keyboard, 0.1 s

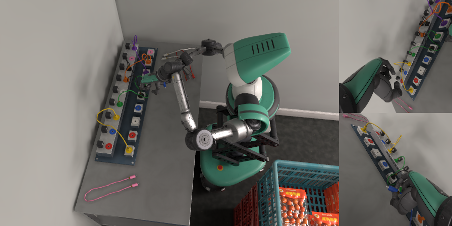R -61 1296 989, -21 98 5, -92 -18 -34, 1, tips 18 36 106, 19 59 108, 6 45 62, -10 42 56, -22 42 51. L -120 1063 761, -18 94 -31, 86 0 -50, 11, tips 17 -28 106, 18 -65 108, 6 -44 74, -10 -40 66, -22 -39 60. Base. Camera 1412, -2 86 52, 100 2 0

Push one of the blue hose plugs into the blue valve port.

R> a10 r5 s5 i3 q1 j2 x1 L> a5 f3 w5 k1 q1
